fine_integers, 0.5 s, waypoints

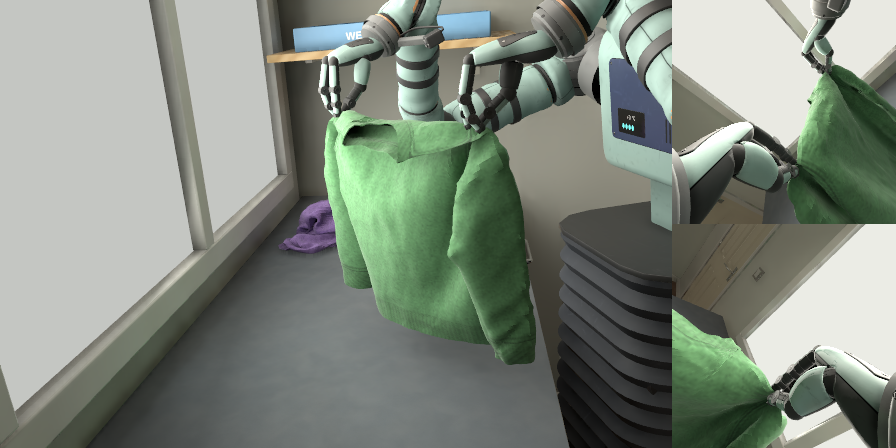R 560 -51 1163, 30 8 -95, 91 26 31, 0, tips 14 29 104, 18 40 105, 3 36 105. L 434 166 1163, 30 -7 -95, -92 23 -31, 0, tips 14 -34 103, 18 -44 104, 4 -34 103. Base. Camera 689 825 1290, -12 -94 -32, -98 16 -9
56035,-5082,116347,17683,23308,3717,0,1368,2916,10360,1762,3988,10467,348,3635,10469,43410,16634,116344,-18021,22991,-3643,0,1430,-3369,10290,1784,-4396,10444,388,-3351,10318,0,0,0

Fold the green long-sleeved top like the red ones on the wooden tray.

56227,-4963,116264,17686,23324,3711,0,1832,6489,8272,1461,1576,8945,528,2516,9714,43598,16764,116257,-18042,22993,-3613,0,1874,-6656,8190,1575,-2141,9127,527,-2457,9674,-1126,-4011,754
